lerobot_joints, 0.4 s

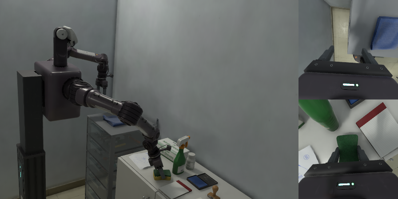R joints 85 70 -122 98 -38 -27 -39, 486 -432 27, 36 -21 -91, -50 -87 0, 53. L joints 122 54 -134 81 -76 21 113, 522 419 234, -1 0 -100, 0 -100 0, 90. Torso joints 783. Camera -464 -1478 916, 58 75 -31, 81 -58 9
{"right_j1.pos": 84.7, "right_j2.pos": 70.3, "right_j3.pos": -122.3, "right_j4.pos": 97.5, "right_j5.pos": -37.6, "right_j6.pos": -26.5, "right_j7.pos": -39.3, "right_grip.pos": 48, "left_j1.pos": 122.3, "left_j2.pos": 54.0, "left_j3.pos": -134.2, "left_j4.pos": 81.0, "left_j5.pos": -76.2, "left_j6.pos": 20.9, "left_j7.pos": 112.6, "left_grip.pos": 82, "t1.pos": 782.8}

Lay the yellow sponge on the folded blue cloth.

{"right_j1.pos": 89.5, "right_j2.pos": 74.2, "right_j3.pos": -118.8, "right_j4.pos": 103.6, "right_j5.pos": -46.2, "right_j6.pos": -27.2, "right_j7.pos": -38.2, "right_grip.pos": 47, "left_j1.pos": 122.4, "left_j2.pos": 54.0, "left_j3.pos": -134.2, "left_j4.pos": 81.0, "left_j5.pos": -76.2, "left_j6.pos": 20.9, "left_j7.pos": 112.5, "left_grip.pos": 82, "t1.pos": 782.8}
